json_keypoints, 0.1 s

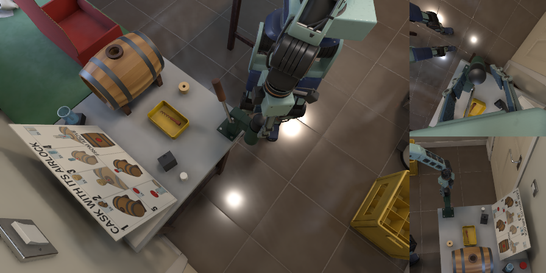R 444 -159 986, -1 1 -100, 98 21 -1, 70. Camera 765 -282 1610, -37 -5 -93, -14 99 0
{"arm": {"points": [444.5, -159.6, 1106.3, 399.3, -168.1, 986.7, 487.8, -149.5, 986.1]}}

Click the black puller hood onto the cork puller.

{"arm": {"points": [444.8, -159.7, 1139.3, 399.7, -168.3, 1019.6, 488.2, -149.7, 1019.1]}}
